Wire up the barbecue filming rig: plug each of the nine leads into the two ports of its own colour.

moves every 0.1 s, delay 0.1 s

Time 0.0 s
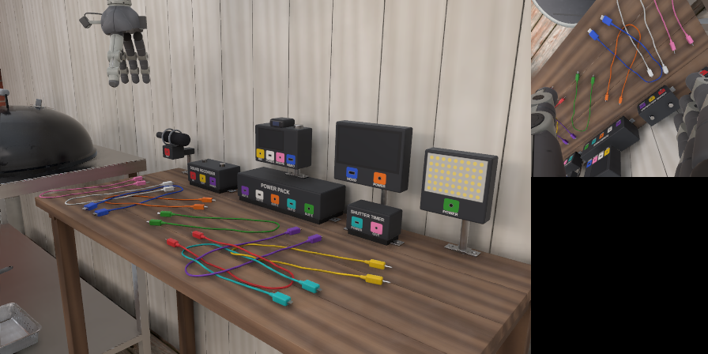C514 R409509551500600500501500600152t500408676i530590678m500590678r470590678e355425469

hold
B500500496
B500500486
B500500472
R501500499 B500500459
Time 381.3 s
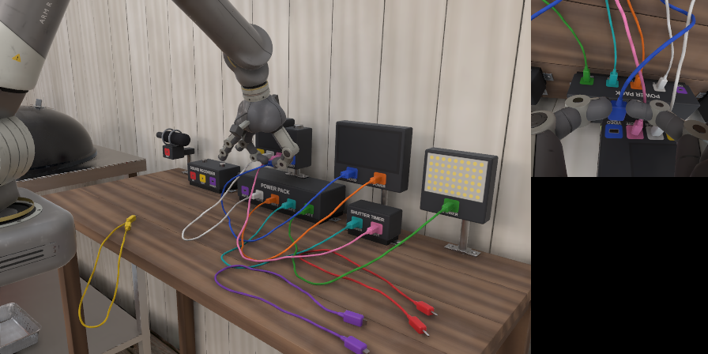C514 R504558509518594530421496561015t500479658i530626655m500518660r470621660e433445425

hold
R500499499501500500500
hold
hold
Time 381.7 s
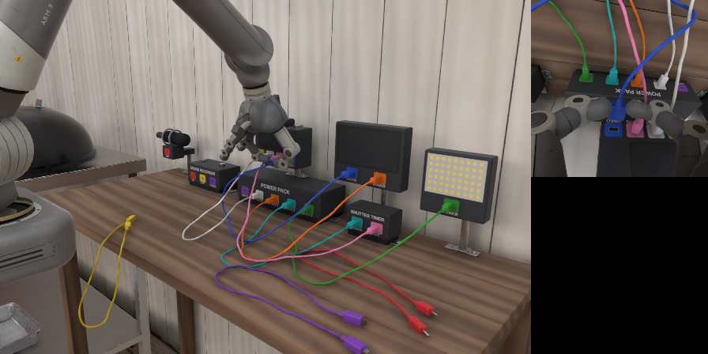C514 R505558510518593530421495562015t500479658i530626655m500518659r470621660e434446425

R503501505
R509501512
R511501514
R509500511
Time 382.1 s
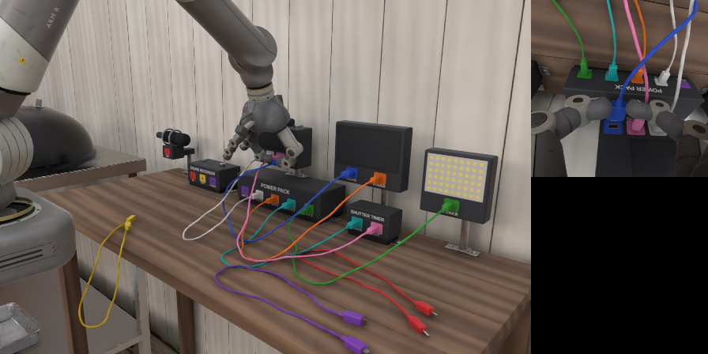C514 R508559513518593530421495562015t500479658i530626655m500518660r470621660e436447427

R507499507
R505500505
R504500504
R504500504501499500500
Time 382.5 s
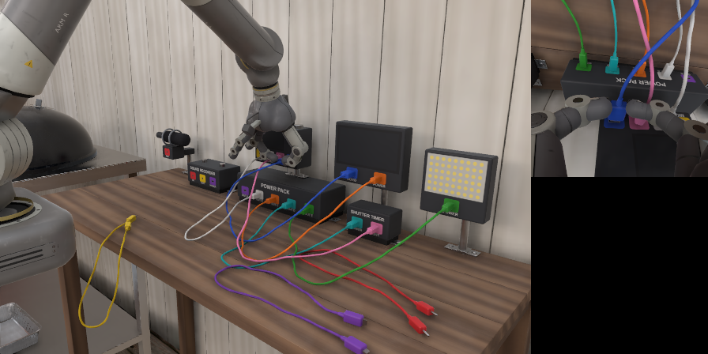C514 R510559516518594530422495562015t500479658i530626655m500518659r470621660e440449429

R505501505
R506501507
R507501508
R508501509500499499500
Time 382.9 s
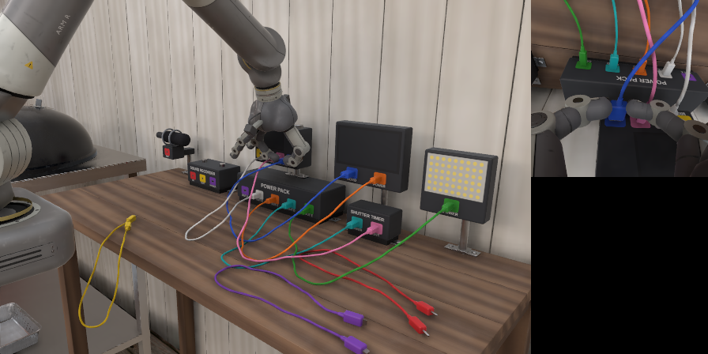C514 R511559517518593531421495561016t500479658i530626655m500518659r470621660e441450429

R508501509r500505495
hold
R502503505
R499503502
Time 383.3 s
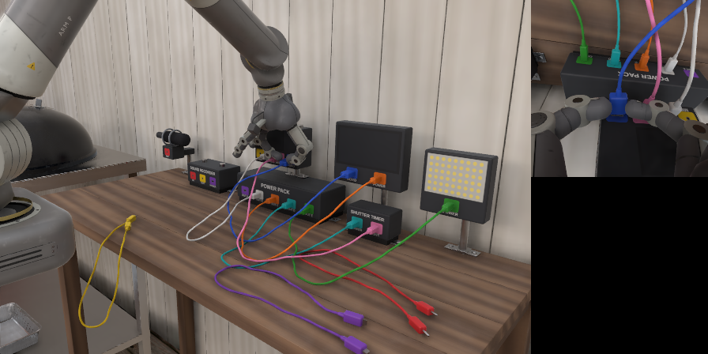C514 R513558518518593532421495561015t500479658i530626655m500517659r470621660e442451429

R498503500
hold
R498503501
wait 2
R497502500
R496501499
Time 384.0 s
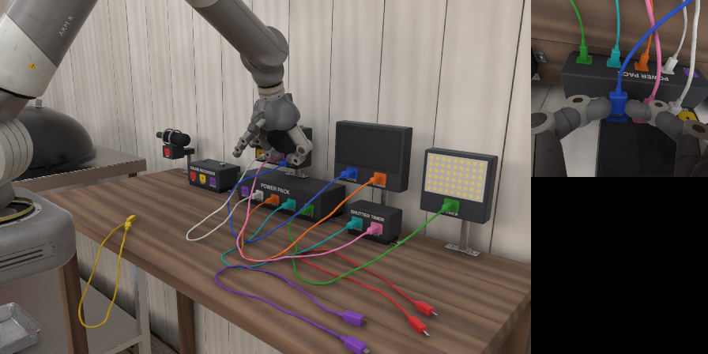C514 R513558518518593532421495561014t500479658i530626655m500517659r470621660e442451429

R495500497
R493499495
R489495491500500500500
R483491484
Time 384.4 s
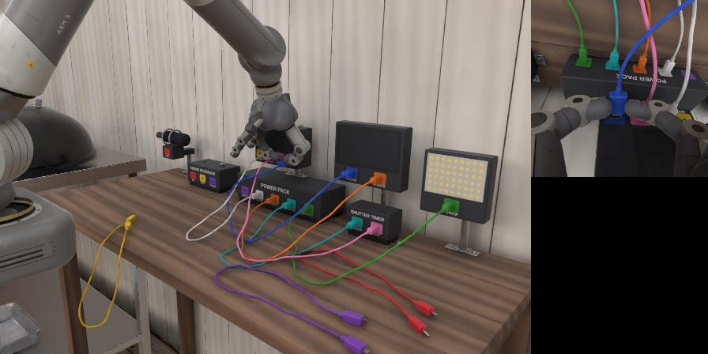C514 R511558517518593531421495561014t500479658i530626655m500516660r470621660e440450428

R471489479500499500500
R457489478500497500500
R448493485499496501500
R443498496499495501500
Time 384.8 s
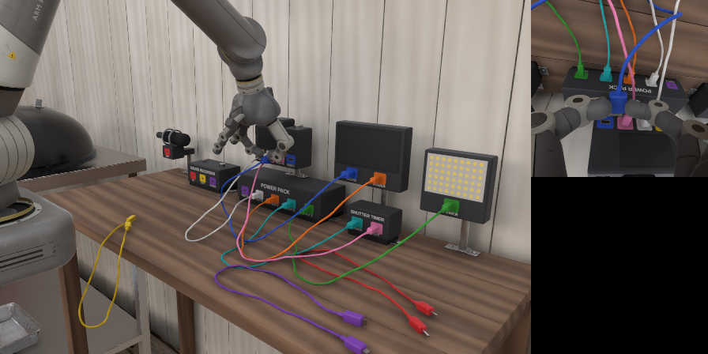C514 R498554509518593532420495559014t500479658i530626655m500516660r470621660e426442423

R444504507500494501500
R446508516500494501500
R449514522500495501500
R453520527500495501500
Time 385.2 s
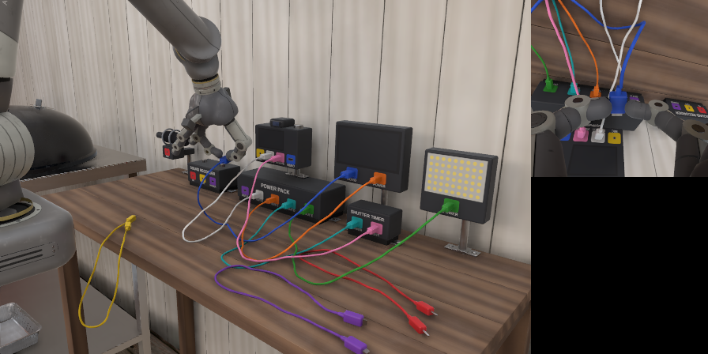C514 R474555511515593533415495553014t500479658i530626655m500516660r470621660e409437425

R459526529500494501500e523506509
R465531531500494501500e539511512
R471536532501495501500e546516519
R474541532501495500500e545521528
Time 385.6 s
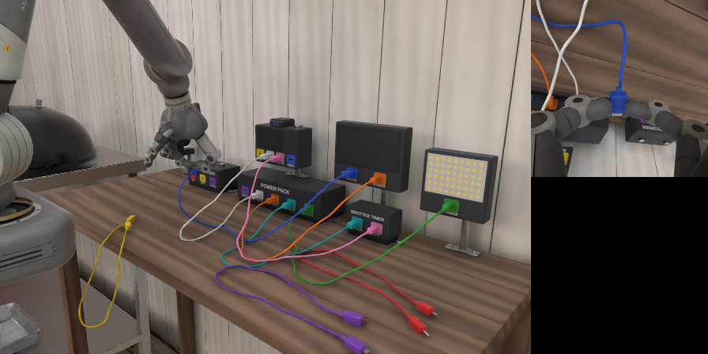C514 R455566524512593533411495546014t500479658i530626655m500516660r470621660e417439429

R480546528501495500500e541524534
R486549523501496500500e536527538
R492543514e524523533
R497530505501499500500e509513523
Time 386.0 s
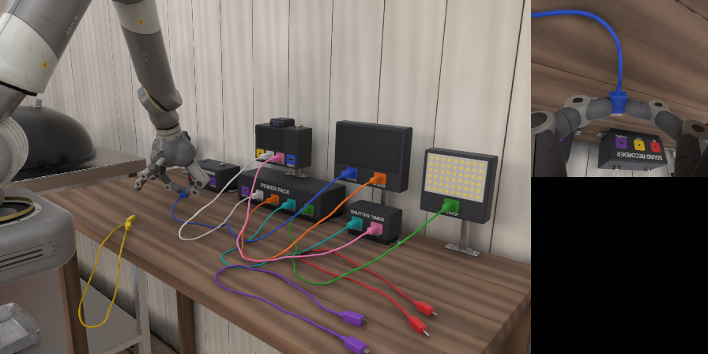C514 R446586536509593535408494539014t500479658i530626655m500516660r470621660e436450444

R500515500e500505513
R500506498e498501505
Re499501502
hold
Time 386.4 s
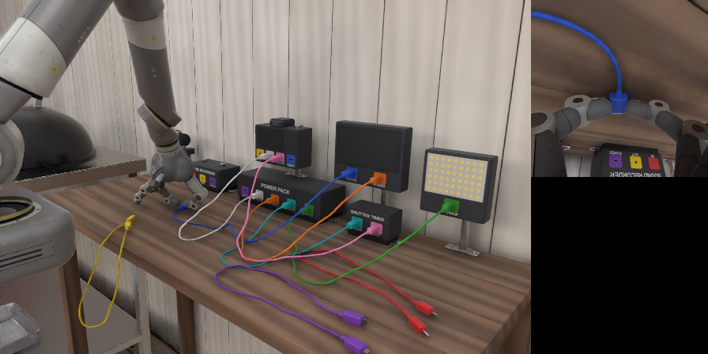C514 R445594538509593536408494538015t500479657i530626655m500517659r470621660e438453450

Rm500483491
R501504499t500506497m500491496r500503498
R501503499t500499500m500499500r500501500
Rt500498500m500501500
Rt500497500m500503500r500499501
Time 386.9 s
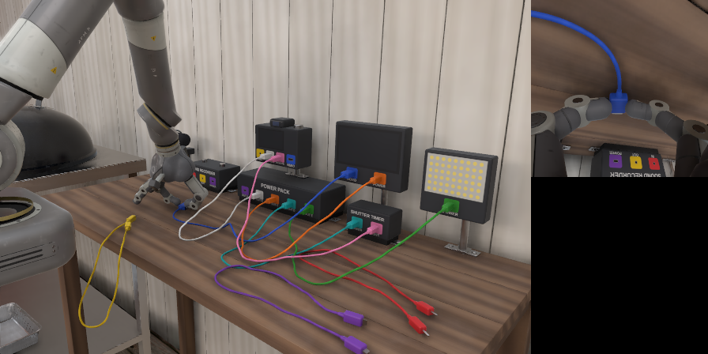C514 R445594538509593536408494538015t500479657i530626655m500517659r470623659e438454450

R500503495500499501500t500496501m500505501
R498502489500496502500t500496500
R498501489500496501500m500503500
R500500495501498501500
